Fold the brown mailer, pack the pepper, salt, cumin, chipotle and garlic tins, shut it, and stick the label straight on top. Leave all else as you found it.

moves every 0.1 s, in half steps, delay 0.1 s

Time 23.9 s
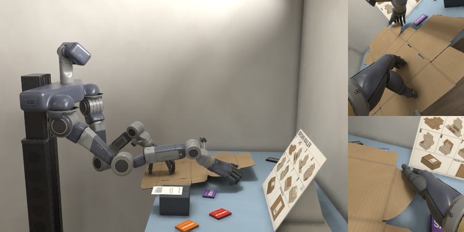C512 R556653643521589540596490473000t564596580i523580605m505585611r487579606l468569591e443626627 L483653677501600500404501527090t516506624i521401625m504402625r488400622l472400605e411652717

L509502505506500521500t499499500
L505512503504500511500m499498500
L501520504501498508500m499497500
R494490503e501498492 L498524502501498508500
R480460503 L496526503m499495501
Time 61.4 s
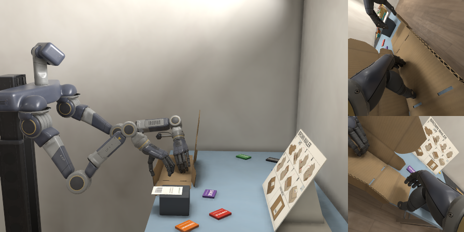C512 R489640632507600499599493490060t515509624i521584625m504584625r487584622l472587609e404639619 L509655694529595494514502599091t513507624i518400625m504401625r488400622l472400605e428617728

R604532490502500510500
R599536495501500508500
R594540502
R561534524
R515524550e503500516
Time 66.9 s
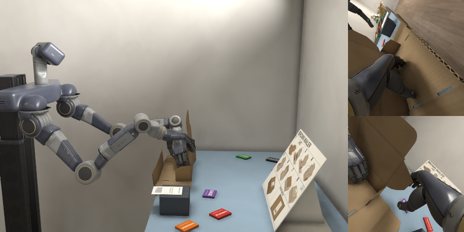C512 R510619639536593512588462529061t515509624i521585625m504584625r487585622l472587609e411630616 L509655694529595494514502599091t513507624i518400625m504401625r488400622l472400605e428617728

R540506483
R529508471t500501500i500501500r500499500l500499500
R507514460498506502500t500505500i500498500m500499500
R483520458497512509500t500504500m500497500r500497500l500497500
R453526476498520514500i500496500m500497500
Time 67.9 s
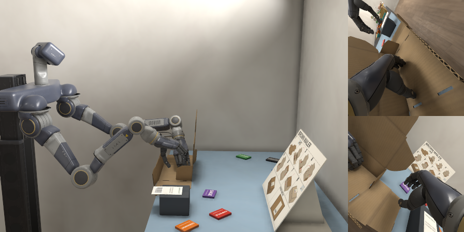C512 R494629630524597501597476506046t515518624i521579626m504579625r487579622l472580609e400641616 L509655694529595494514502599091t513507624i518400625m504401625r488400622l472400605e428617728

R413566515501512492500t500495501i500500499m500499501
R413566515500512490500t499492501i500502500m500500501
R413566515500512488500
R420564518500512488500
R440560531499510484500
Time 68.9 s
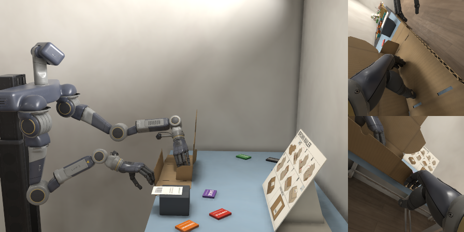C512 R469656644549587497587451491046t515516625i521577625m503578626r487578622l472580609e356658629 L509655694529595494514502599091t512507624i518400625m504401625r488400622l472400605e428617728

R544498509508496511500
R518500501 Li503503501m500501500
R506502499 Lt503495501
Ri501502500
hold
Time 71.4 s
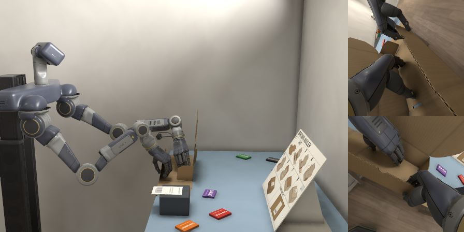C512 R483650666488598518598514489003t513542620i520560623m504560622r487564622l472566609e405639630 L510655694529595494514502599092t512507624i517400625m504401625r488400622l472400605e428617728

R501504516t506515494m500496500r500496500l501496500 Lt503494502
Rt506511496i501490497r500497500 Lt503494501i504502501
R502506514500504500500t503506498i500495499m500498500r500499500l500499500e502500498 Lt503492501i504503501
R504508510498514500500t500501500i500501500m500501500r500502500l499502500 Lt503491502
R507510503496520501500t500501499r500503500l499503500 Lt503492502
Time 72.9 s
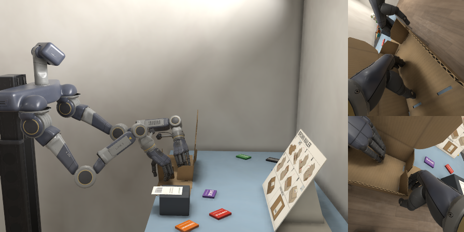C512 R483650653495599513596509473043t515517624i521575625m504576625r487577622l472579609e401642625 L510655694529595494513502599091t512507624i517400625m503401625r488400622l472400605e428617728

R491490459480478481500 Lt503497501
R481490461482482479500t500495500i500505500m500505500r500504500l500504500
R461492460488486476500 Lt503494501i504503501m501501500
R438494460491492473500t500496500i500504500m500504500r500504500l500504500 Lt503493501
R418496461495498470500
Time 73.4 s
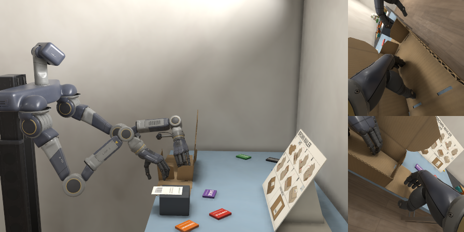C512 R476646641515599499598485489055t515512624i521582625m504582625r487582622l472585609e385651621 L510655694529595494513502599091t512507624i517400625m504402625r488400622l472400605e428617728

R410496463497500468500 Lt503495502
R410494463497500468500i500501500 Li504503501
R430496471498500476500 Lt504496501i504502501
R467500485498500488500 Lt504495501i504502501
Lt504492501i504504501
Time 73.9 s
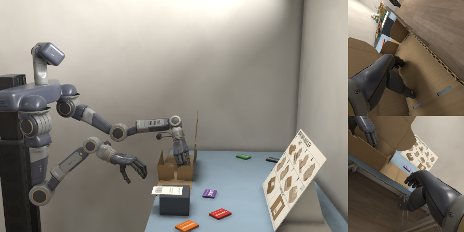C512 R454644632541591496591459491059t515510624i521584625m504584625r487585622l472587610e351659631 L510655694530595494513502599091t511507624i517400625m504402625r488400622l472400605e428617728

R506504499500500502500 L496548501505502505500t504493502
Lt504494501i504503501
Lt504495501
Rt500499500i500502500m500501500 Lt504496501
R506504501t500489501i500513498m500508500r500503499
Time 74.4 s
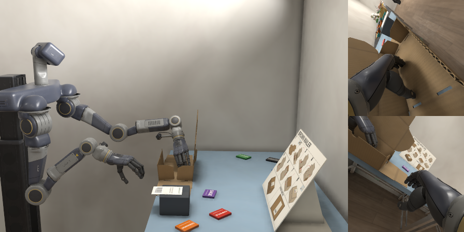C512 R454644632541591496591459491060t515510624i521585625m504584625r487585622l472587610e351659631 L510655695530595494513502599091t511507624i517400625m504402625r488400622l472400605e428618728

Rt500474497i500525494m500517498r500513498l499507497
Rt500464488i500534488m500534490r500528493l498520491
Rt500469484i500529486m500533487r500536487l498528483
Rt499480486i500520488m500527486r501527488l499525482
Rt500492493l500516486
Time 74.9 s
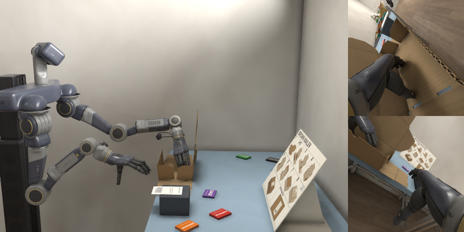C512 R454644632541591496591459491096t515467610i521626610m503625612r487622610l470615594e352659631 L510655694530595494513502599091t511507624i517400625m504402625r488400622l472400605e428618728

Rt500496496i500504497r500508494l499509491
Rt501498498l499505494
L496542501i504502501m500499500
L496528501t504497501
L492520499
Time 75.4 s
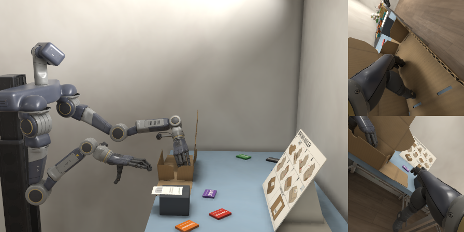C512 R455644632541591496591459491096t515464607i521630607m503630608r487630604l469625583e352659631 L510655695529595495513502599091t512506624i517399625m504401625r488400622l472400605e428617728

L484520501
L474520500t503498501
L468520502
L468520503
L470520503t504497501
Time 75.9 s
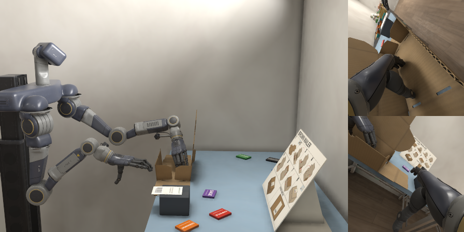C512 R455644632541591496591459491096t515464607i521630607m503630608r487630604l469625583e352659631 L506655695529595495513501599091t510506624i516399625m504401625r488400622l472400605e425623728

L476518502t505495501i504504501m500501500
L484518503
L492518501
L502518502t505497501
L506522501i504504501
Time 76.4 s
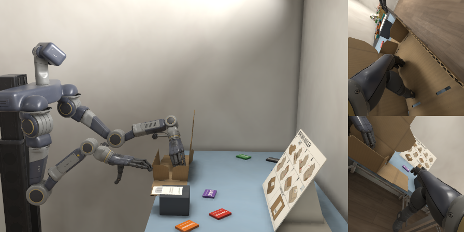C512 R455644632541591496591459491096t515464607i521630607m503630608r487630604l469625583e352659631 L504655695529596495514501599091t511506624i518398624m504402625r488400622l472400605e424624728

L504530501t503498501
L502538502t502498501m500499500
L501544504i502503501
L501548504
Lt502498500
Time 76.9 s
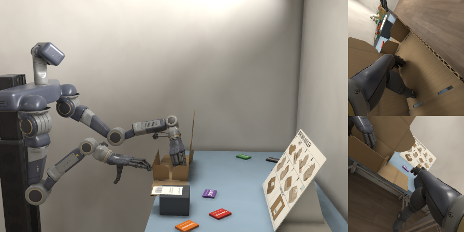C512 R454644632541591496591459491096t515464607i521630607m503630608r487630604l469625583e352659631 L505655695529595494514502599091t513506624i519399624m504401625r488400622l472400605e425623728

hold
Lt502497501
hold
R500522500500500500500 Lt502498501
R491564495499500494500
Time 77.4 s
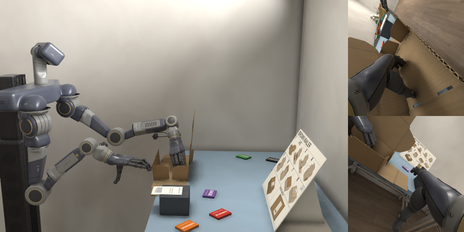C512 R454645632541591496591459491096t515464607i521630607m503630608r487630604l469625583e349659632 L505655695529595494514502599091t513506624i519399624m504401625r488400622l472400605e425623728

R483598493498500490500 Lt502497501i502503501
R479610494498500490500 Lt502496501i502504501m500501500
R485606495498500490500
R495600497500500488500 Lt502494501
R513578496500500488500 Lt502495501
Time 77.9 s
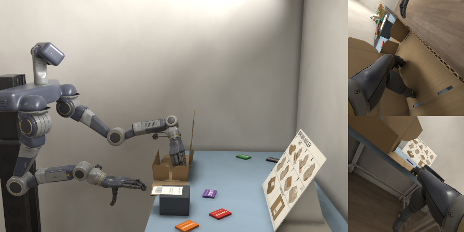C512 R449672630550586495586449492096t515464607i521630607m503630608r487630604l469625583e326652645 L505655695529595494514502599091t513506624i519399624m504402625r488400622l472400605e425623728

R535542494 Lt502496501
R552516495 Lt502497501
R558506494 Li502503502m500499500
R550492495 Lt502498500i502503501
R532468495 Lt502497500
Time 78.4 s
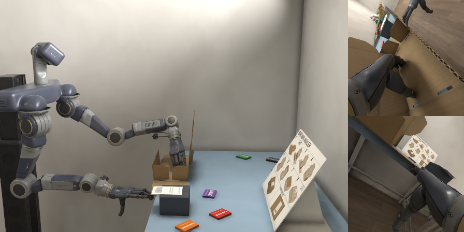C512 R460677629553585495584447492096t515464606i521630607m503630608r487630604l469625583e335656641 L505655695529595494514502599091t513506624i519399625m504401625r488400622l472400605e425623728

R517450495m501500500 Lt502494501i502505501m500501500
R513442496500496500500
R516438497500492500500t500501501i500499501m500499501r500499501l501499501 Lt502495501i502504501
R524438500500488500500 Lt502496501
R529438505500484500500t500502501i500499501r500497503l501497503 Lt502497501m500499500
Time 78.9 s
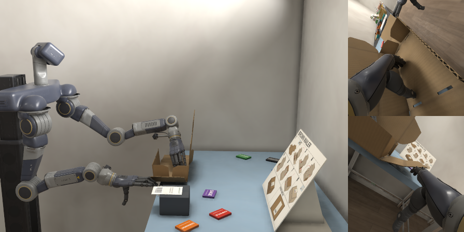C512 R463660628553584498584446496096t515464607i521629608m504629610r487630605l470624584e342658637 L505655695529595494514502599091t513506624i519399624m504402625r488400622l472400605e425623728

R528436507498480502500t500507504i500496502m500497501 Li502503501
R525436514498480502500t500513508i500492504m500495502r500495504l501497504 Lt502497501
R524440520500482500500t500521512i500488506m500492503 Lt502498501
R523444528500484500500t500518510i500491505r500496504l501497504
R523448537500486502500t501520509i500490505m500494503r500497503l501497503e555496466
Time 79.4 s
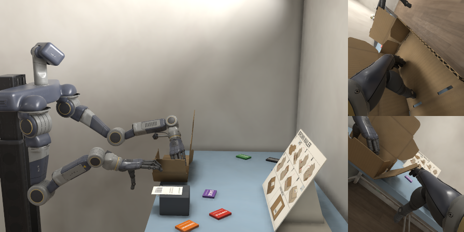C512 R469643633553585506584447511096t515484619i521616615m504621612r488624610l471620589e358659629 L505655695529595494514502599093t512507624i519398624m504401625r488400622l472400605e425623728

R522452543500486502500t500510504i500496502r500497503l501497503 Lt503496501i502504501
R522460543500488500500t501514504i500493503m500495503r500496503l500497503 Lt504493502i502506502m500501500
R520468547502488500500t500506501i500497502m500496503r500495503l500496503 Lt504492502
R520478543500490500500t501513501i500492504m500494504r500496503l500496503
R521488539500488500500t500505500i500496503m500495504r500495504l500495504 Lt504492502
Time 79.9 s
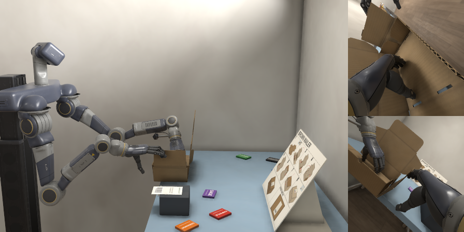C512 R473632645552585512582447520092t516503625i520606620m504614617r488618615l472614595e371656623 L505655695529595494514502599093t511507624i519397624m504402625r488400622l472400605e425623728

R522494535500482502500t500512500i500492503m500493504 Lt504491502
R524496532499478504500t499505500i501493503m500492504r500494503l500496504
R525500528499476506500t499475495i502509499m500500503r500496502
R527506526497472507500t499474497i502510500m500501503r500495503l500495503
R528512524497468505500i502510499m500501502r500497502
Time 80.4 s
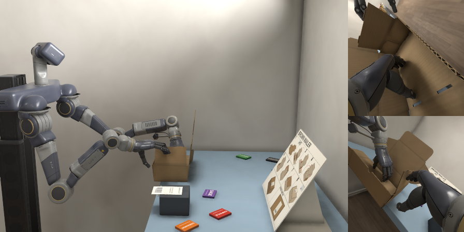C512 R478631654545587521578450538096t515492623i520607623m504609623r488611620l472608600e382652618 L505655695529595494514502599093t511507624i519397624m504402625r488400622l472400605e425623728

R526514522499468504500t500496500i501499501m500497502r500495502l500496503
R523514516499472504500i501497501m500499500 Lt504492502
R520512511498480502500t500511503i501492503m500497501r500495501l501496502
R515510507500488498500t500525504i500486504m500493501
R513508504502492498500t500524503i500486503m500493501r500496500l500497502
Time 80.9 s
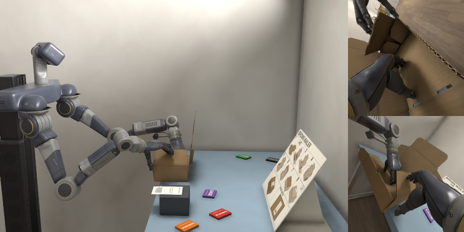C512 R482633658539587530568451555090t515498626i520602626m504604625r488604622l472602603e388648615 L505655695529595494514502599093t511507624i519397624m504402625r488400622l472400605e425623728

R511508502502494498500t501525502i500483503m500489501r500497500
R511508502502496498500t501516500i500487500m500491500r500495500l500497502
R511508502502496498500i501490500m500493500
R511508504502494498500r500493500l500494503
R513508504500494498500t502514498i500491500m500496500
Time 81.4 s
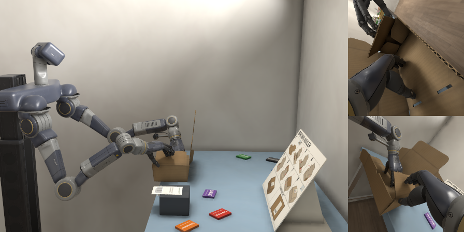C512 R484633659540585533564448557054t515520627i520586627m504592626r488597622l472597606e388648615 L505655695529595494514502599093t511507624i519397625m504402625r488400622l472400605e425623728

R513508504500496498500t501508499i500495500m500498500
R513508506501496496500t501507497i500490498m500493499r500494500l501495502
R514508508501494496500t502506497i500489498m500491499
R514510508502494498500t502497499i501497499m500496500
R510512508496498503500t501487500i501509500m500503501r499500500l500501500
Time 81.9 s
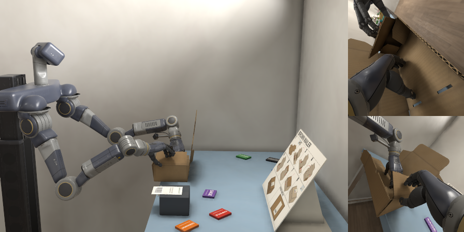C512 R486633659541584536559445560043t514521625i520576626m504583625r488589622l473590609e389648615 L505655695529595494514502599093t511507624i519397625m504402625r488400622l472400605e425623728

R504518513484506511500t501483500i501513500m500507501
R503520516472510517500t502484499i500513500m500505500r500501500
R502520512469512518500t501492499i500509499
R503522508469512518500t500498499l500501500
R503522508470510515500t500501500
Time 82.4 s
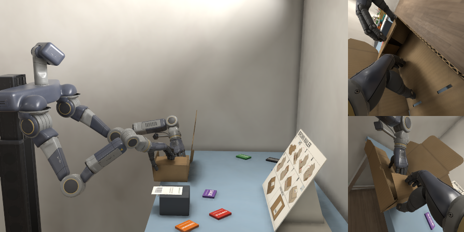C512 R485638661532594513569467564073t515503624i521592625m504590625r488589622l473591609e395644615 L505655695529595494514502599093t511507624i519397624m504402625r488400622l472400605e425623728

R507520505476502512500t500502500i500499500r500497500l500498501
R511522502483488509500t500509500i500494500m500497500
R512522500489476506500t501519499i500489500m500495500r500496500l500496501
R514522500491472506500t502531496i500483500m501490500r500497500l500497500
R514520500491472506500t503536492i500480499m501487500r500496500l499497499
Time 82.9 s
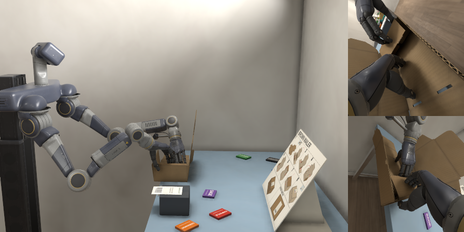C512 R486640661527596502562481576053t514516624i521583625m503586624r488585622l473584610e401639614 L505655695529595494514502599093t511507624i519397624m504402625r488400622l472400605e425623728

R514520502493472505500t503528494i500486499m501491500
R515518505493470505500t504527493i500486498m500486499r500491500l499494499
R515516507492468503500t504518496i500494499m500491499r500490500l500492499
R515514507494466501500t503510498i499500500m500496500
R515514507494466499500t502505500i500505501m500502501l500497500e523474492
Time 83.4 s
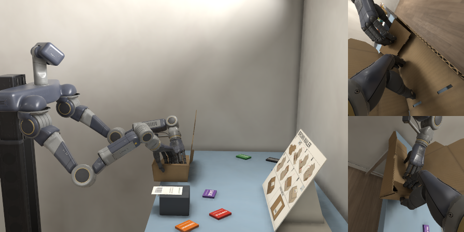C512 R488643660524597501539489591032t515524623i521570624m504573624r488574622l473576609e407633612 L505655695529595493514502599093t511508624i519398625m504402625r488400622l472400605e425623728

R515514505494464499500t500503500i500503501m500502501r500501500l500501500
R515514504492462499500t499502500i501497500m500500499r500502500l500502500
R513510502494470499500t499501499i500497499m500499499r500503500l500503500
Rm500499499l500501500
R506506501500496500500m500499500r500501500
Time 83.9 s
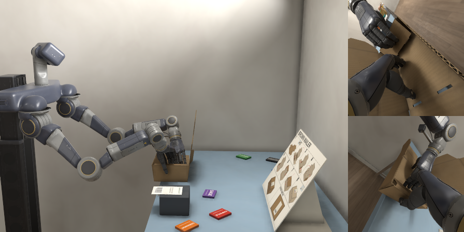C512 R490644661524597501514495599037t515521624i521572624m504574624r488576622l472578609e413627612 L505655695529595494514502599093t511507624i519397625m504402625r488400622l472400605e425623728

Lt504491502
hold
R508508499501500494500t500501501i500502501m500502501r500494500l500495500
R512516498499498482500t500507500i500499501m500501501r500493500l500494500
R516522497497498472500t501513498i500495500m500498500
R518522497497498470500t501513498i500492499
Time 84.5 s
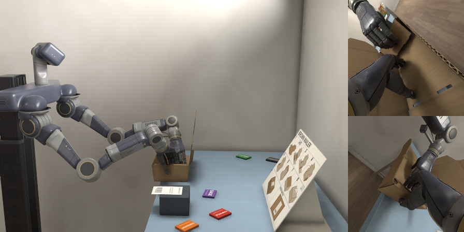C512 R491646660533594501512495599038t515521624i521573625m504574625r488571622l472573609e409631611 L505655695529595494514502599093t511507624i519397624m504402625r488400622l472400605e425623728

R520524499497498470500t500510498i500494499m500497500r500498500l500498500
R522526500497500468500t499506499i500497499m500499500 Lt504492502
R522526500497500468500t499503500i500499500m500501501
R522528500497500468500t499502500i500500501
R520530501498500474500t499501500
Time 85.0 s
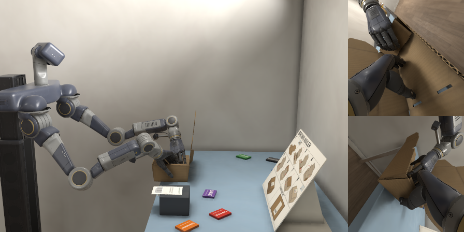C512 R496650660559581499510494599034t515522624i521571625m504572625r488568622l472570609e400640611 L505655695529595494514502599093t511507624i519397625m504402625r488400622l472400605e425623728

R514534500i500499500m500501500
R510536498t500501500
R506546499t501502500
R506552499i500499500
R508552497498500500500t501502500
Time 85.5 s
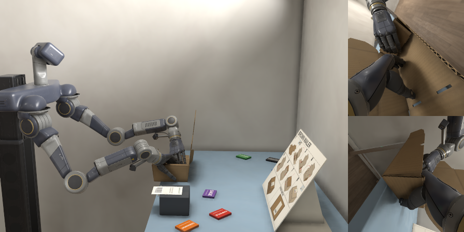C512 R498653660565576498510494599038t514520625i521573626m504573625r488568622l472570609e398641612 L505655695530595494514502599093t510507624i519397624m504402625r488400622l472400605e425623728

R508538497
R508514499
R510498500t501509499i500494499m500499500
R510496500497500492500t502521495i500487497m500495499
R508496501t503534489i500480495m500492498
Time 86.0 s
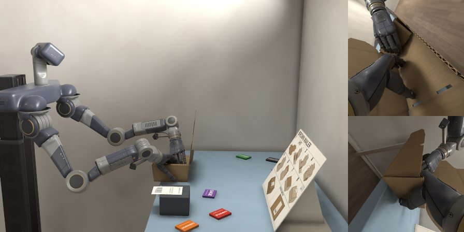C512 R498652659564577497510495599036t516522625i521574626m504573625r488568622l472570609e399641612 L505655695529595494514502599093t511507624i519397624m504402625r488400622l472400605e425623728

R506498501495500497500t502536485i499481494m500492497
R504498501495498497500t502537485i499483495m500492498r500498500l500498500
R502496502496498499500t501535485m500494499r500496500l500496500
R502494502498498498500i500485496
R504494501
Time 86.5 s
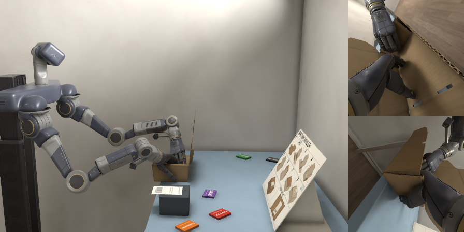C512 R498652658564576492511501599019t517530624i520564624m504563623r488565622l472567609e400640611 L505655695529595494514502599093t511508624i520398625m504402625r488400622l472400605e425623728

R504492499t500532485
R504492497i499485495
R503490495t499531486
R501490494t499534485i499480493m501492497r500496500l500495500
R501490494m501491497
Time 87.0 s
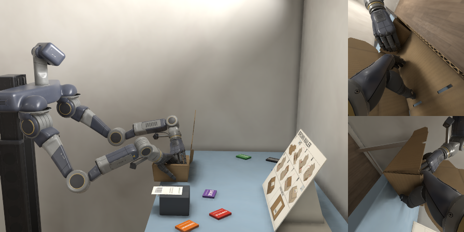C512 R498652657565576493510501599017t517533623i521565625m504564624r488564622l472566609e400640611 L505655695529595494514502599093t511507624i520397625m504402625r488400622l472400605e425623728

Rt499531486i499478493m501489497r500496500
R501490496i499478492m500489496r500494498
hold
R501490496
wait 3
R500494498t497531486m501489495r501495498
R500496500
R500498500
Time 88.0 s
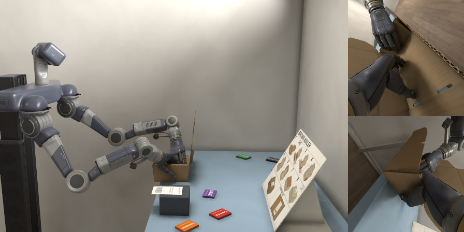C512 R499651657565576493510500600015t517534624i523564626m505563624r488560622l472561609e399640611 L505655695529595494514502599093t511507624i519397624m504402625r488400622l472400605e425623728

R500500502
hold
R501500504t496528487i498483494m500490495r500496499
R501502504t495522491i498486496m500492496r500497499
R501502504t495515494i498490497m500494497r500498499
R501502506t499506498i500497499m500498499r500499500
Rt501501500i501501500m500501500r500501500l500501500
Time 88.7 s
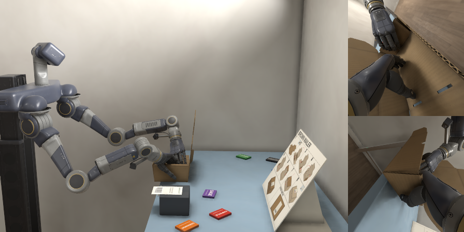C512 R498651657565576493510500599017t516531624i521564626m505562624r488560622l472561609e399640611 L505655695529595494514502599093t511507624i519397624m504402625r488400622l472400605e425623728

R503504504t501500500i501502500m500503501r500503500l500502500
R503506504t500502499m500501500r500502500
R503506504t499501499i500501500m500502500r500503500l500503500
R503506504t499497499i500504499m500505500r500507500l500508500
Rt498498499i499504499m500506500r500507500
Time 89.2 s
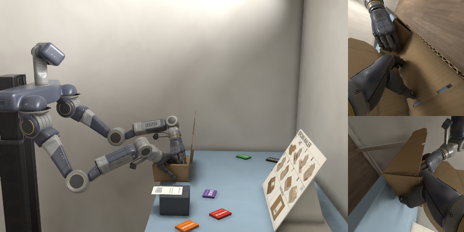C512 R498651658566575494510500600027t517525624i522569626m505566624r488565622l472566609e399640612 L505655695529595494514502599093t511507624i519397624m504402625r488400622l472400605e425623728

Rt498501500i499499500m499497501r500495500l501495500
R504504501t498500500i499501500m499497501r500495500l501495500
R504502501t499500500m500496500r500495500l500495500
R504500499t500508499i500496499m500499499r500500499l500501500
R503500495t502522494i499488498m500495498l500501500
